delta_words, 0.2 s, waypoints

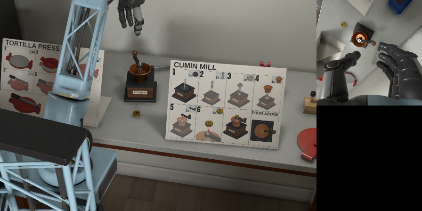R -99 940 1645, 2 100 -2, -38 2 93, 52, tips 0 -37 176, 30 35 178, 0 38 178, -30 35 178. Camera 1237, 0 63 77, 100 0 0

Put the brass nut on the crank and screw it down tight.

R right 1 up 24 near 44 ccw 6 open 11t500493500i500506500m500505500r500506500
